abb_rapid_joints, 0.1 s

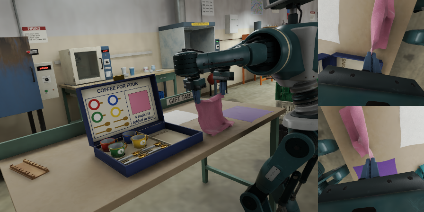R joints 99 19 -103 108 -86 69 1, 382 14 169, 1 15 -99, 100 -6 1, 2. L joints 87 65 -91 121 -88 81 -37, 382 234 169, -1 -15 -99, -100 5 0, 2. Torso joints 420. Base. Camera -376 1125 449, 75 -62 -24, -66 -75 -10
T_ROB_R: MoveAbsJ [98.5,18.7,-102.8,107.8,-85.7,69.3,1.0], vmax, fine, tool0;
T_ROB_R: g_MoveTo 2.4;
T_ROB_L: MoveAbsJ [87.0,65.0,-90.7,120.8,-87.6,80.9,-37.4], vmax, fine, tool0;
T_ROB_L: g_MoveTo 1.8;
Set_torso [420.3];
Set_base [0.0,0.0,0.0];

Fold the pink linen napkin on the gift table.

T_ROB_R: MoveAbsJ [96.8,18.4,-103.6,104.2,-86.6,68.6,-2.2], vmax, fine, tool0;
T_ROB_R: g_MoveTo 5.7;
T_ROB_L: MoveAbsJ [85.5,62.6,-91.1,116.6,-88.9,79.6,-39.3], vmax, fine, tool0;
T_ROB_L: g_MoveTo 1.0;
Set_base [0.0,0.1,0.0];
